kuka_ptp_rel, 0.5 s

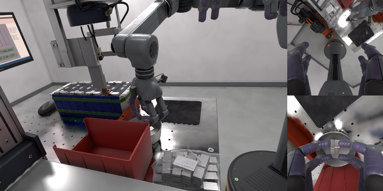R joints 101 31 -121 68 -77 73 111, 713 -181 64, 2 -12 -99, -22 97 -12, 18, tips 22 -20 156, 22 17 156, -22 18 156, -22 -19 156. L joints 122 31 -99 89 -63 98 -33, 536 18 391, 0 0 -100, 0 -100 0, 151, tips 22 88 176, 22 -88 176, -22 -88 176, -22 88 176. Torso joints 659. Camera 917 323 415, -34 -84 -42, -89 43 -13

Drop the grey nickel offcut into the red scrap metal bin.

R: PTP_REL {A1 5.63, A2 16.63, A3 -2.18, A4 21.47, A5 -4.86, A6 -2.02, A7 -1.87}
R: GRIP(22.7)
R: SET_index({index_x 0.0, index_y 1.0, index_z 0.0})
R: SET_middle({middle_x 0.0, middle_y 1.0, middle_z 0.0})
L: PTP_REL {A1 -0.01, A2 0.06, A3 -0.01, A4 -0.08, A5 0.00, A6 0.04, A7 -0.12}
